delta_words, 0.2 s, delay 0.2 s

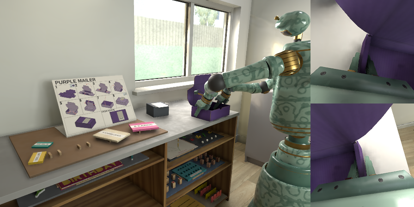R 467 408 1563, -34 86 38, 74 0 67, 18. L 295 413 1404, -32 87 37, 76 0 65, 18. Base. Camera 440, 0 23 97, 100 -1 0

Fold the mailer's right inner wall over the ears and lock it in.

R left 3 down 2 away 2 L right 1 down 21 near 1 tipaway 2 ccw 1 tipleft 2 B500500500
